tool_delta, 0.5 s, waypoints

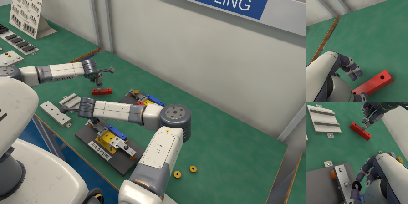R -224 748 617, 0 100 -1, -2 1 100, 8, tips 18 30 107, 18 62 108, 6 45 64, -10 42 58, -22 41 52. L -270 776 900, 0 100 0, 14 0 -99, 33, tips 15 -23 125, 24 -71 125, 6 -71 125, -10 -40 66, -21 -39 59. Base. Camera 832, 3 70 71, 100 -4 0

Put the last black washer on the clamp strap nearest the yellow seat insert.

R511506503499500500492t500502498i501496498m500500500r500500500l500500500 L501500500500500500501t500500500i500500500m500500500r500500500l500500500 B500500500
